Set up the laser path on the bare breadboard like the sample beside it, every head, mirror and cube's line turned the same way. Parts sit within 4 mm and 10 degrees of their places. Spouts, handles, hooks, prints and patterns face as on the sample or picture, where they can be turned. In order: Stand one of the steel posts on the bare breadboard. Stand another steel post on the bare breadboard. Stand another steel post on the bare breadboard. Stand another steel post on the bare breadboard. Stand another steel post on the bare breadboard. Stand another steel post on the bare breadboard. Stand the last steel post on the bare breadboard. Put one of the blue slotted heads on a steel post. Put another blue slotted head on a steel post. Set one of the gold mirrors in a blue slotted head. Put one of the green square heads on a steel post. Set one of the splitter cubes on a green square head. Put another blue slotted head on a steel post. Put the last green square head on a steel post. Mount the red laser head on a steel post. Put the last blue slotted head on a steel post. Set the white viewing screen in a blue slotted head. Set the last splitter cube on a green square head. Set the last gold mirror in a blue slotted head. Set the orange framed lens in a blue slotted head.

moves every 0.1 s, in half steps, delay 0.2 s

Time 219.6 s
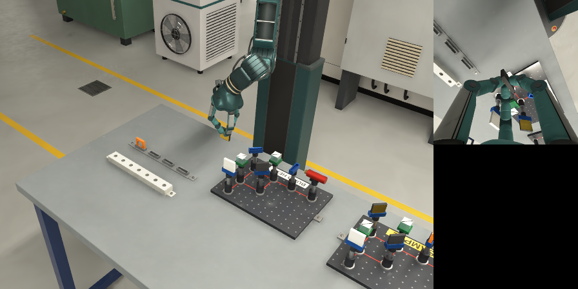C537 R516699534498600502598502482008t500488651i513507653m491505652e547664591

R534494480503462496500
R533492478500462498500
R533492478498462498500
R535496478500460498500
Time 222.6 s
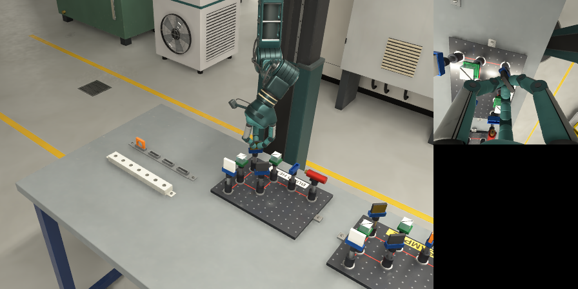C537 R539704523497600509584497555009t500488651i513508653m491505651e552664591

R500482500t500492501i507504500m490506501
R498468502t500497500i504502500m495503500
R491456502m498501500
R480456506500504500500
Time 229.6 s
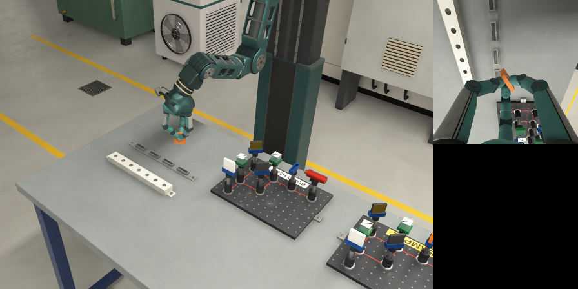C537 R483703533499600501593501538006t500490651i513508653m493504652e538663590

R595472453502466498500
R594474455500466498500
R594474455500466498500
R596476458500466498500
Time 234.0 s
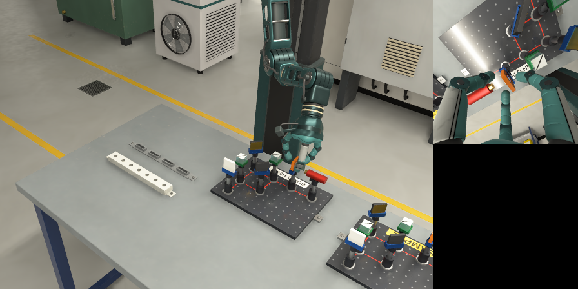C537 R567703501490599503520499598061t500459653i534520653m469518653e559660578

R500470500
R500448500
R500432500
R498428500t500500499
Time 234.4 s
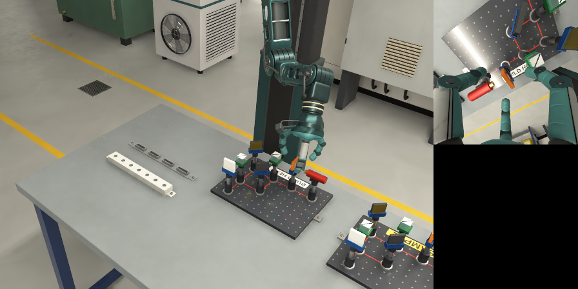C537 R567699501490599503520499598079t500452653i541524653m458524653e560660577

R498436500
R500454500
R500472500
R500488500
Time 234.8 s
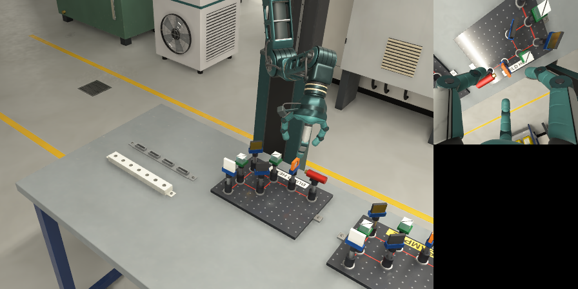C537 R567684501490600502520500598079t500452652i542524653m458524653e561658572

R500496500
hold
hold
hold
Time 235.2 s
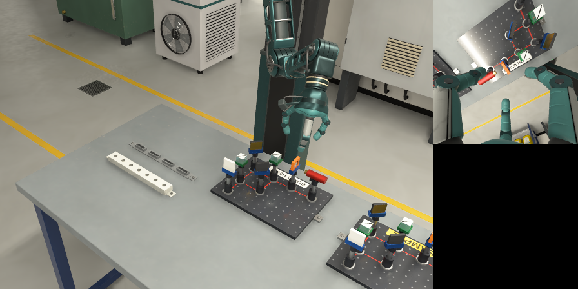C537 R567682501490599503520499598079t500452652i542524653m458524653e561657571

hold
hold
hold
hold
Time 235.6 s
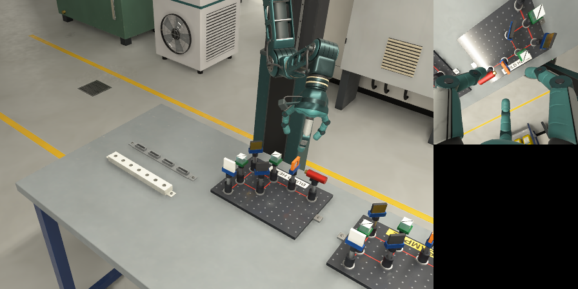C537 R567682501490599503520499598079t500452652i542524653m458524653e561657571

hold
hold
hold
hold
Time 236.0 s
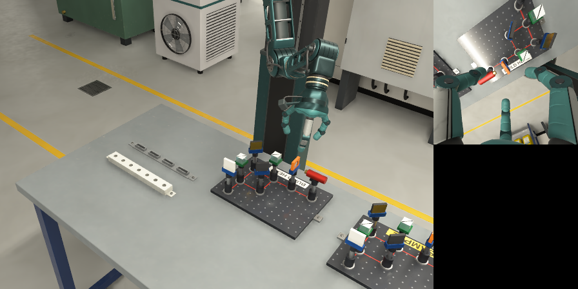C537 R567682501490599503520499598079t500452652i542524653m458524653e561657571

done
